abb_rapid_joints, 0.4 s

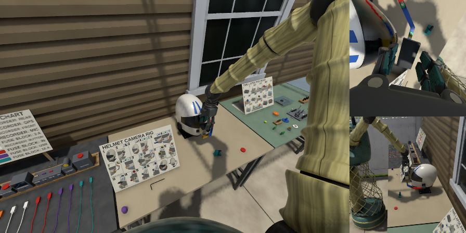R joints 138 28 5 108 -44 -35 -79, 702 -380 1088, 2 0 -100, -98 -18 -2, 54. Torso joints 827. Base. Head -15 40. Camera 133 -22 1685, 74 -20 -64, -26 -97 0
MoveAbsJ [138.2,28.5,4.6,108.0,-44.3,-34.8,-78.6], vmax, fine, tool0;
g_MoveTo 54.4;
Set_torso [826.7];
Set_base [0.0,0.0,0.0];
Set_head [-14.8,40.1];

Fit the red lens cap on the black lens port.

MoveAbsJ [141.5,31.3,2.7,106.5,-42.0,-38.7,-78.8], vmax, fine, tool0;
g_MoveTo 54.9;
Set_base [0.1,0.0,0.0];
